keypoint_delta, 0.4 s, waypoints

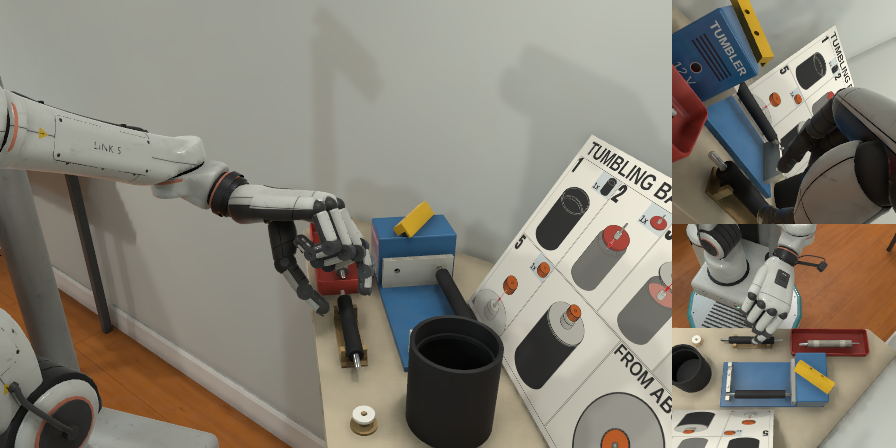R 2 419 650, 41 79 -46, 90 -41 10, 24, tips 21 35 177, 22 99 178, 9 62 105, -14 57 94, -30 55 85. Camera 487, 0 43 90, 100 1 0

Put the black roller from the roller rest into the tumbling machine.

R509533489508496501488505498t500506500i500493500m500501499r499500500l500500500
